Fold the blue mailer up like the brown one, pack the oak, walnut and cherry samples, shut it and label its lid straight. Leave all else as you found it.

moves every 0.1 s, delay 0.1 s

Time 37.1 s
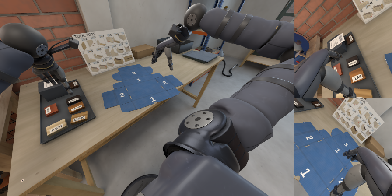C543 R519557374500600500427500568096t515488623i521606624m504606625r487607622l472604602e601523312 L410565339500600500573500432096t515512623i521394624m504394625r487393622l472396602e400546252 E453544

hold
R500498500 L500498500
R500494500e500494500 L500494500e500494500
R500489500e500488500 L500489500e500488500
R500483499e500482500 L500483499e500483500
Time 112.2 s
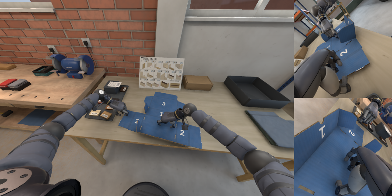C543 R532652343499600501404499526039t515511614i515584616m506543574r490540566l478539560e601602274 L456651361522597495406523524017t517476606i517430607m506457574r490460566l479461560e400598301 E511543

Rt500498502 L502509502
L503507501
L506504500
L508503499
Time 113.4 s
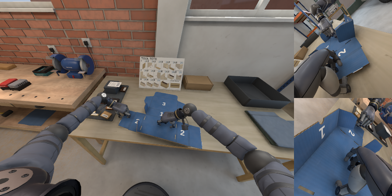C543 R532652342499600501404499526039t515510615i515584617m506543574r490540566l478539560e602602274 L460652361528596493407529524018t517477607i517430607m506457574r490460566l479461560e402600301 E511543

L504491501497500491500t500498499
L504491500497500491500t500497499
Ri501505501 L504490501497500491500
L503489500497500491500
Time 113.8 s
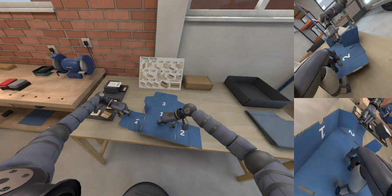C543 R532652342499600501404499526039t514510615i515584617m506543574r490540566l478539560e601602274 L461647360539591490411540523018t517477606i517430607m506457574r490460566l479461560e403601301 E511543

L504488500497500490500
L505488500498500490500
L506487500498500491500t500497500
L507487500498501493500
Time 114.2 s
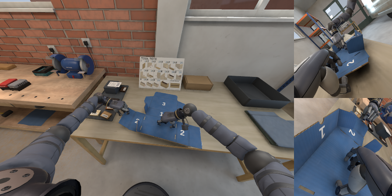C543 R532652343499600501404499527038t514511614i515584616m506543574r490540566l478539560e601602274 L462642360551585488418553521017t517476606i517430607m506457574r490460566l479461560e403602300 E511543

Rt500498501 L509486499498501494500
L511485499498500496500
L512485498499500497500
Rt499497501 L513486498e496498499
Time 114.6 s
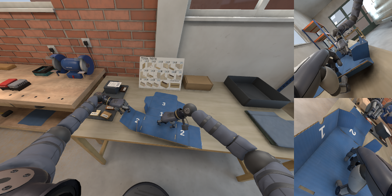C543 R532652342499600501404499527038t515511614i515584616m506543574r490540566l478539560e601602274 L466635359557581485422559520016t517475606i517430607m506457574r490460566l479461560e403602300 E511543

L514486498499500499500e496497499
L512488498t500499500
L507495499
hold
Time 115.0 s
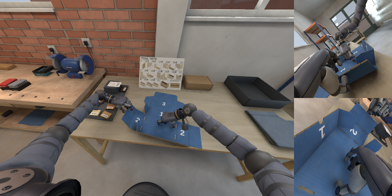C543 R532652343499600501404499527039t515511614i515584616m506543574r490540566l478539560e601602274 L471630357558580485423560520016t517475606i517430607m506457574r490460566l479461560e402601299 E511543

hold
L512494499t501500500
L525487495
L531486493t501500500
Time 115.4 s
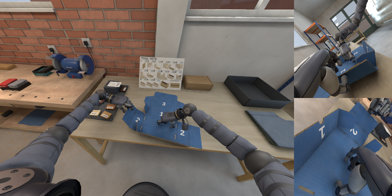C543 R532652342499600501404499527039t515510614i515584616m506543574r490540566l478539560e602602274 L474628356558580485423560520016t517475606i517430607m506457574r490460566l479461560e403602299 E511543

Ri500505501 L531488492
L532490493
Rt500498502 L532493493
L533496492e508503503
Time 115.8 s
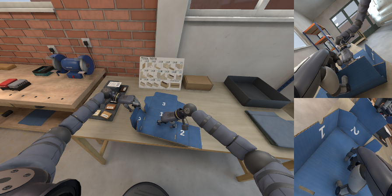C543 R532652343499600501404499527039t514510614i515584616m506543574r490540566l478539560e601602274 L487622353558580485423560520017t517475606i517430607m506456574r490460566l479461560e405603300 E511543

L534498492t500500501e509503504
L533500492
Rt500497501 L529502494
L507501500t499500500
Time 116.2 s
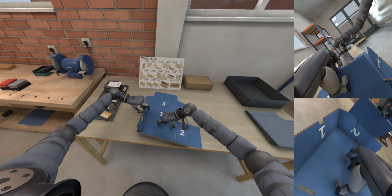C543 R532652342500600501404499526039t515511614i515584616m506543574r490540566l478539560e601602274 L501621348558580485423560520017t517476607i517430607m506457574r490460566l479461560e410605302 E511543

L485499507
L472500510
L471502510
L472505510
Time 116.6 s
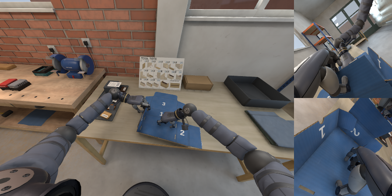C543 R532652343499600501404499526039t515510614i515584616m506543574r490540566l478539560e601602274 L495620350558580485423560520017t516476607i517430607m506457574r490460566l479461560e406604301 E511543

L472505510
Ri501505502 L466496511e486489499
L464485512
L476487509
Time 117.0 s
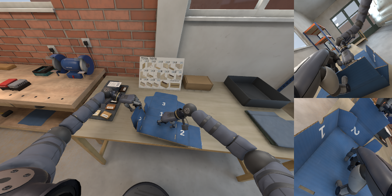C543 R532652342499600501404499526039t515511614i515584616m506543574r490540566l478539560e601602274 L481619354559580485423560520017t516476607i517430607m506457574r490460566l479461560e401600300 E511543

L492496504
hold
hold
R502491497498501499500t500498501 L504501503502500508500t500504499i499496500
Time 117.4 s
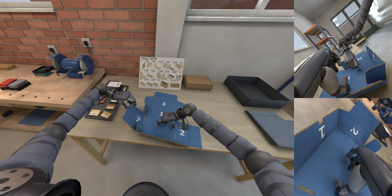C543 R532652343499600502404498527039t515511614i515584616m506543574r490540566l478539560e601602274 L477617355558580485423560520017t516476607i517430607m506457574r490460566l479461560e400599300 E511543

R502468496498502499500 L507500504504500515500t499512505i498488506
R502449498500503500500i500499500 L509499503505500518500t498513508i499488508
R503447495501503501500i499496499 L508499500505500519500i499491507
R507454487503505505500t500501500 L508499500505500519500i499495504
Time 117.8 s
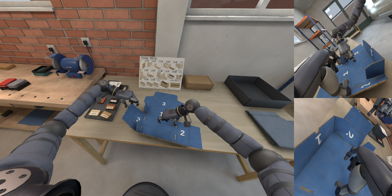C543 R533637340499600500405499530042t515509615i516588618m506543574r490540566l478539560e606596274 L479617356540591490412542523034t515487613i515419614m506457574r490460566l479461560e401594304 E511543

R511464479505508509500e529492473 L510500501505500518500t499502502
R515478474507509512500i500499499 L514501500504500518500i500499501
R517489473508509514500 L519502497504500518500t500501501
R516495472508509514500 L529505491504500515500
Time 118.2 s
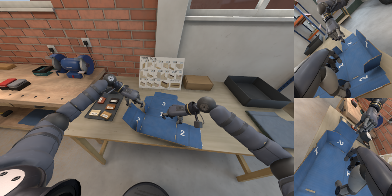C543 R537624332486599510410483539040t515510615i515585617m506543574r490540566l478539560e618595258 L483618356514599496404515525039t514490616i515416617m506457574r490460566l479461560e405589310 E511543

R515497472508508514500 L538507486504500511500
R515498472508508514500 L544509482502500506500t501500500e524502512
R515499473508509514500 L547512479
R515499473508509514500 L544519480
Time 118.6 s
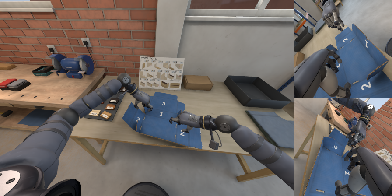C543 R543622321469592525421460547040t515510615i515585616m506543574r490540566l478539560e628592235 L499621350500600500403500525039t515490616i515416617m506457574r490460566l479461560e416589315 E511543

R514499473508508514500 L538528483
R512500476508507513500 L525533489
R509503480507506512500 L513537494
R507508483506505511500e487516459 L506539498
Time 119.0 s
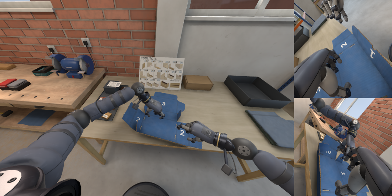C543 R548621310455580539437440549040t515510615i515585616m506543574r490540566l478539560e630587215 L513633344500600500403500525039t515490616i515416617m506457574r490460566l479461560e423596315 E511543

R505521485506503511500 L502543499
R503534488507501511500 L500542499
R497545495506497509500 L500531500
R492545502505495505500e461543498 L500517500
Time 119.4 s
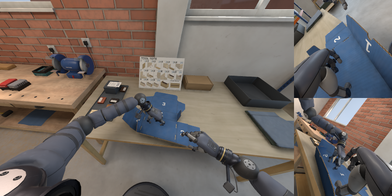C543 R549631305444568548449426545040t515510615i515585616m506543574r490540566l478539560e613608200 L514651344500600500403500525039t515490616i515416617m506457574r490460566l479461560e425603311 E511543

R493528504503496502500 L500511501
R499510504 L499514500
R508498512499498500500 L500514500t499500500
R514495521499496500500
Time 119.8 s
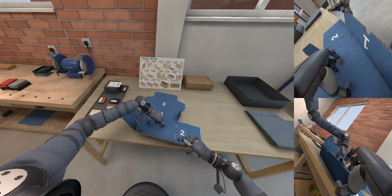C543 R547640307440564548450423539040t515510615i515585616m506543574r490540566l478539560e609614204 L515652345500600501403500525039t516490615i515415616m506457574r490460566l479461560e426603312 E511543

R512494529499490500500 Lt499500501
R504495532499485500500 Lt498500501
R496496533500483500500
R489498530500483500500
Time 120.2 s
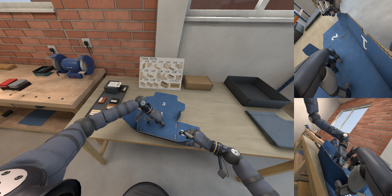C543 R550637318433564537444423531040t515510615i515585616m506543574r490540566l478539560e611615223 L515652345500600501403500525040t516491615i515416616m506457574r490460566l479461560e426603312 E511543

R482500526500484500500t499500500e493503551 L498514500499500500500i499499501
R478502522499484499500
R475502515499484499500 Lt497499502
R472502509500485500500 Lt498499502
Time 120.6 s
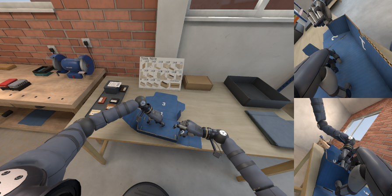C543 R542637327426565520438424516040t515509615i515585616m506543574r490540566l478539560e607617243 L515652345500600501403500525040t515491615i515416616m506457574r490460566l479461560e426603312 E511543

R472503502500485500500
R473505496500485500500 Lt498498502
R476506490500485500500t500500501 Li500498501
R482507490499488500500
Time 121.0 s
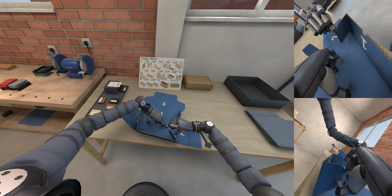C543 R530638325424564503436423502040t514509615i515585616m506543574r490540566l478539560e600618253 L515652345500600501403500524040t515492615i515416616m506457574r490460566l479461560e426603312 E511543

R498504502499498500500
R513502514499508500500t501500500
R523501517500513500500 L499514501
R526502513500514501500e513498483
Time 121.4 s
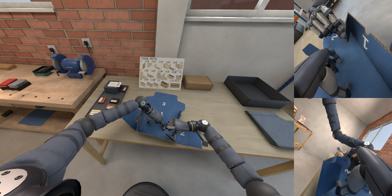C543 R531639326424565503435424502040t515509616i515585616m506543574r490540566l478539560e601618252 L515652345500600501403500524040t515491615i515416616m506457574r490460566l479461560e426603312 E511543

R528502507500515500500 Lt497498502
R530501503499514499500t501503495i501495493 Li499498502
R531497499498510493500t502512491i502488492
R533494498496506487500i501488493 Lt497497502
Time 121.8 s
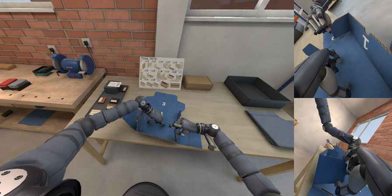C543 R543639328427566518436425516036t515511613i516581613m506543574r490540566l478539560e608615243 L515652345500600501403500524040t515491615i515417616m506457574r490460566l479461560e426603312 E511543

R534493498495504484500t501510495i501491497 L498514501i500497501
R534494498495504484500t499502500
R534497498495503484500t499502498i501492497m500500499r500501498l501501499e525472494 Li500496501
R535502499495502484500t500500499i500499500m500501500r500501500l501500500e521473497
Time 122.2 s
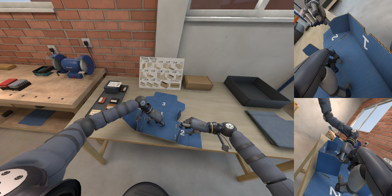C543 R558637326445582517422443525021t516522608i517570608m506543574r490540566l478539560e620604239 L515652345500600501403500524039t515491615i515416617m506457574r490460566l479461560e426603312 E511543

R536507499495501484500t501502499m500501500 Lt497497502
R536511500494500484500t501504499i500498500m500500499r500499500
R537513500494500484500t501502500i500501500m500499500r500499500
R535516500495500485500
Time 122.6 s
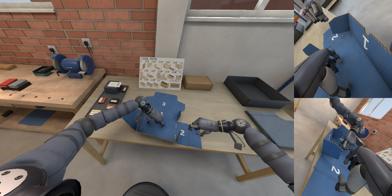C543 R574640325467594511411465529016t517525606i517567607m506544574r490540566l479539560e625596239 L515652345500600501403500524039t515491616i515416617m506457574r490460566l479461560e426603312 E511543

R528526501495500487500m500500501
R519532502496500490500 Lt497497501
R509526502
R503516502
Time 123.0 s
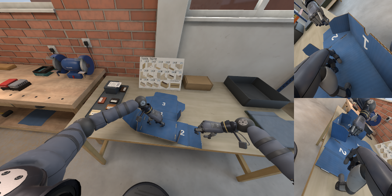C543 R585650324483598506407482531017t517525606i517569607m506543574r490540566l479539560e625596241 L515652345500600501403500524039t515491616i515416617m506457574r490460566l479461560e426603312 E511543

R500511502r500501500
R500509502 Li500496500
R500506503
hold
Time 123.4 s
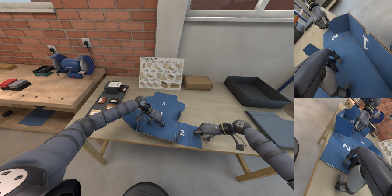C543 R585654324483598506407482531017t517525606i517569607m506544574r490540566l479539560e624598241 L515652345500600501403500524039t515491615i515416616m506457574r490460566l479461560e426603312 E511543

hold
R500503502t499500501
R498503503
R495503504 Li499497501
R493503505 Lt496497501
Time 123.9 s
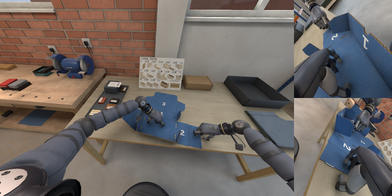C543 R584654324484599506407483531017t517525606i517569607m506544574r490540566l479539560e624598241 L515652345500600502403500524039t515490615i515415616m506457574r490460566l479461560e426603312 E511543

R493503505
R493503504t500499501 Li500497502
R494503504 Lt497497502
R495503504
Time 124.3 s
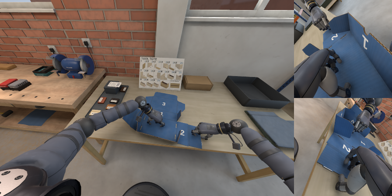C543 R582654325484599506407483531018t516523607i517569607m506544574r490540566l479539560e623598242 L515652345500600501403500524039t515491615i515416616m506457574r490460566l479461560e426603312 E511543

R496503503
R496501503t500501500
R496498503t500502499 Lt497496501
R496495503
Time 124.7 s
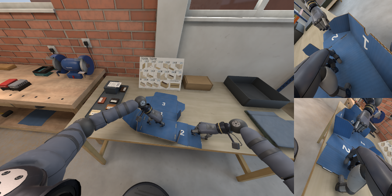C543 R581654325484599505407483531020t516522608i517569607m506544574r490540566l479539560e623598242 L515652345500600501403500524039t515491615i515416617m506457574r490460566l479461560e426603312 E511543

R497492503t501504498
R497491503502500506500
R497491503504500512500e501501495
R497491503504499514500t501505497 Lt497495501i500496501
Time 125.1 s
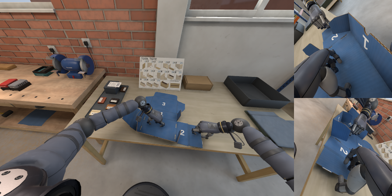C543 R581650325476597508408475531020t517521608i517569607m506544574r490540566l479539560e624598241 L515652345501600501403500524039t515491615i515416617m506457574r490460566l479461560e426603312 E511543

R496491503504500514500t501506497
R496492503504500513500 Li500495501
R496492503503499512500t500506498 Lt496495501
R496492503503499510500
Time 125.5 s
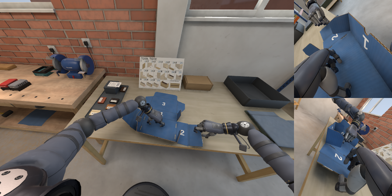C543 R580645325460590514414457528018t517524605i517569607m506544574r490540566l479539560e623600239 L515652345500600501403500524039t515491615i515416616m506457574r490460566l479461560e425603312 E511543

R495492503502500509500t500505499
R495492503502500508500
R495493504502500508500t501504500
R494493504502500507500t501503501
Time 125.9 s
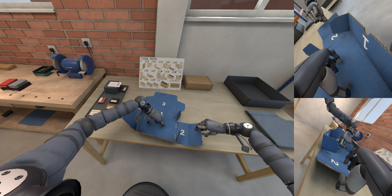C543 R579641326450585517420447527016t517526604i517569607m506544574r490540566l479539560e622602238 L515652345501600501403500524039t515491615i515416616m506457574r490460566l479461560e426603312 E511543

R493494504501500506500t501502502
R492495504501499505500
R492497504t501501502
R498503503499500497500t501500502
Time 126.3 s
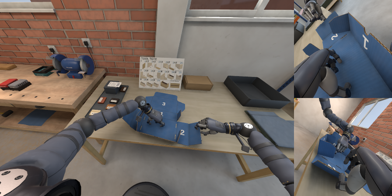C543 R576638326444581518423441525014t517528606i517569607m506544574r490540566l479539560e621603238 L515652345501600501403500524039t515490615i515415616m506457574r490460566l479461560e426603312 E511543

R508510501496501491500t500497501
R512514499495500488500
R511516499496500488500
R510517500496500487500
